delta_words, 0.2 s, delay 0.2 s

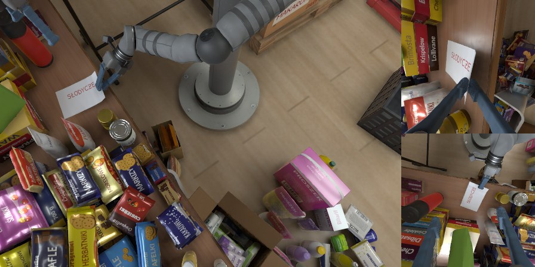R -464 705 535, 0 100 0, 82 0 -57, 124. L -379 1025 511, -63 67 -40, 60 74 29, 0. Camera 1824, 0 95 30, 100 -1 0

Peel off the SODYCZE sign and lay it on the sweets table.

L open 24
